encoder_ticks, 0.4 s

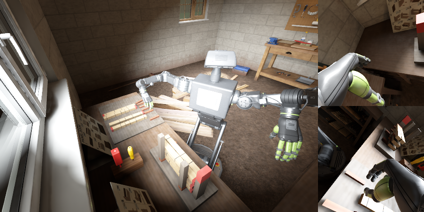R joints 108 126 -102 112 119 -88 -78, 187 -470 126, 2 2 -100, 41 91 3, 22, tips 15 28 124, 24 66 125, 6 66 126, -10 41 66, -22 39 60. L joints 8 110 22 117 95 -81 48, 384 382 362, 0 0 -100, -97 -26 0, 96, tips 15 12 123, 21 -106 124, 4 -106 125, -13 -107 122, -28 -104 102. Torso joints 411. Base. Camera 996 199 896, -66 -46 -59, -55 83 -3
3275,3487,884,3320,3400,1047,1158,22,15,28,124,24,66,125,6,66,126,-10,41,66,-22,39,60,2138,3301,2304,3383,3134,1125,2592,96,15,12,123,21,-106,124,4,-106,125,-13,-107,122,-28,-104,102,411,0,0,2048

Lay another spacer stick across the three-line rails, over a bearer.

3263,3551,880,3134,3370,935,929,22,15,28,124,24,66,125,6,66,126,-10,41,66,-21,40,60,2138,3302,2305,3382,3135,1125,2591,96,15,12,123,21,-106,124,4,-106,125,-13,-107,122,-28,-104,102,410,0,0,2048
